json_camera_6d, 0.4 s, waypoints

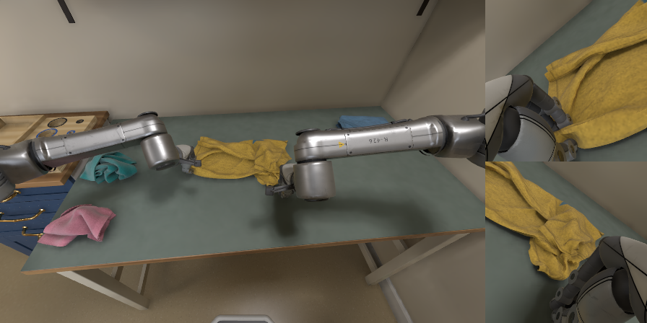R 129 97 636, 0 67 74, 1 -74 67, 0, tips 17 42 133, 25 52 135, 7 54 135, -12 55 131. L -188 34 733, 0 66 75, -1 75 -66, 0, tips 19 -49 129, 24 -65 134, 6 -64 134, -12 -64 131. Base. Head 0 46. Camera 1347, 0 -69 -72
{"right": {"position": [0.129, 0.097, 0.636], "rotation": [-1.000, -0.007, 0.000, 0.005, -0.741, 0.671], "gripper": 0.000, "thumb": [0.017, 0.042, 0.133], "index": [0.025, 0.052, 0.135], "middle": [0.007, 0.054, 0.135], "ring": [-0.012, 0.055, 0.131]}, "left": {"position": [-0.188, 0.034, 0.733], "rotation": [1.000, 0.009, -0.006, -0.010, 0.749, -0.663], "gripper": 0.000, "thumb": [0.019, -0.049, 0.129], "index": [0.024, -0.065, 0.134], "middle": [0.006, -0.064, 0.134], "ring": [-0.012, -0.064, 0.131]}, "base": [0.000, 0.000, 0.000], "head": [0.001, 0.801]}

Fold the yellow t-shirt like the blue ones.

{"right": {"position": [0.128, 0.097, 0.637], "rotation": [-1.000, -0.007, 0.000, 0.005, -0.741, 0.672], "gripper": 0.000, "thumb": [0.018, 0.045, 0.132], "index": [0.025, 0.055, 0.136], "middle": [0.007, 0.054, 0.135], "ring": [-0.012, 0.055, 0.131]}, "left": {"position": [-0.189, 0.037, 0.735], "rotation": [1.000, 0.010, -0.004, -0.010, 0.743, -0.670], "gripper": 0.000, "thumb": [0.021, -0.075, 0.117], "index": [0.022, -0.043, 0.126], "middle": [0.006, -0.052, 0.130], "ring": [-0.012, -0.059, 0.131]}, "base": [0.000, 0.000, 0.000], "head": [0.002, 0.800]}
